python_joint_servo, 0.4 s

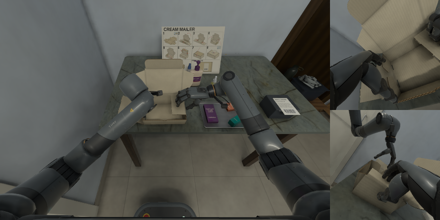R joints 31 29 -13 81 100 -80 -70, 585 -94 824, 1 52 -85, 0 85 52, 45, tips 17 16 124, 26 78 125, 6 78 125, -15 78 121. L joints 27 25 -36 112 10 -97 55, 565 107 842, -6 0 -100, -98 -16 6, 96, tips 17 13 122, 29 -106 123, 6 -107 125, -18 -107 121. Torso joints 582. Base. Head 0 50. Camera 126 1 1332, 64 0 -76, 0 -100 0
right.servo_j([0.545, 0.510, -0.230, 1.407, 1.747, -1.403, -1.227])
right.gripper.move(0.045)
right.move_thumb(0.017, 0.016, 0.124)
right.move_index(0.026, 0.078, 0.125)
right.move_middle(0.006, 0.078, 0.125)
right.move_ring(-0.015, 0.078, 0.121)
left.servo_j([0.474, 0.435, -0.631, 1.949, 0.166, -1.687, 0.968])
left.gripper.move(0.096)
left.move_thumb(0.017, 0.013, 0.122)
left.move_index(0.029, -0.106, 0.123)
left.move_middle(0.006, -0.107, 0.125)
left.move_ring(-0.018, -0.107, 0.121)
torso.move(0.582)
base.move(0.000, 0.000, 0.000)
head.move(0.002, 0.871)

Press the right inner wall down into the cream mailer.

right.servo_j([0.552, 0.509, -0.239, 1.387, 1.738, -1.407, -1.231])
right.gripper.move(0.041)
right.move_middle(0.006, 0.070, 0.123)
right.move_ring(-0.015, 0.077, 0.121)
left.servo_j([0.461, 0.435, -0.642, 1.924, 0.156, -1.652, 0.972])
left.move_thumb(0.017, 0.013, 0.121)
left.move_index(0.029, -0.105, 0.124)
left.move_middle(0.006, -0.108, 0.124)
head.move(0.002, 0.869)
